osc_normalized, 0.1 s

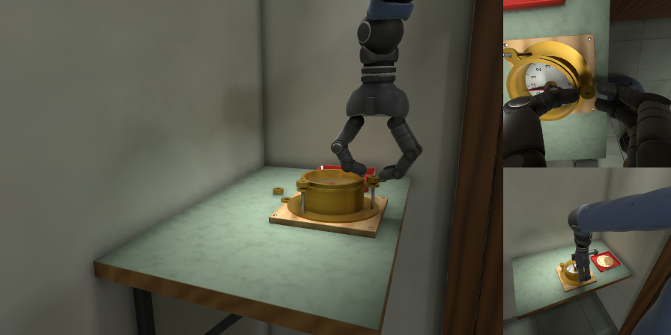R 628 -72 85, 0 0 -100, -78 -62 0, 26, tips 0 -25 158, 15 23 160, -15 24 161. Base. Camera 41 374 279, 92 -31 -23, -33 -94 -3

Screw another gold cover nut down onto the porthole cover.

[-0.002, -0.001, 0.002, 0.001, -0.009, 0.296, 0.66, 0.000, 0.000, 0.000, 0.000, 0.000, 0.000, 0.000, 0.000, 0.000, 0.000, 0.000, 0.000]
